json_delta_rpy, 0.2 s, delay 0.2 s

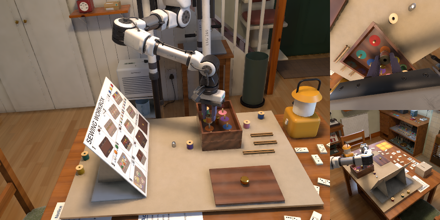R 688 92 133, 0 0 -100, -50 -87 0, 27. Base. Camera 1589 -32 789, -83 -5 -56, 1 100 -9

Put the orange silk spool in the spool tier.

{"arm": {"position": {"x": 0.1, "y": 0.1, "z": -5.1}, "grip": 0.20}}
